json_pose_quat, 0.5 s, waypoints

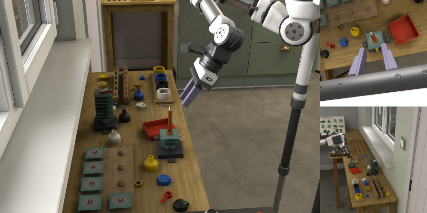R 634 178 187, 53 0 -85, 0 -100 0, 32. Base. Camera 795 1219 737, -7 -87 -48, -100 8 0
{"arm": {"position": [0.634, 0.178, 0.187], "rotation": [0.002, 0.962, 0.000, 0.273], "gripper": 0.032}, "base": [0.000, 0.000, 0.000]}

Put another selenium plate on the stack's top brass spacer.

{"arm": {"position": [0.736, 0.182, 0.153], "rotation": [0.004, 0.959, -0.001, 0.283], "gripper": 0.048}}
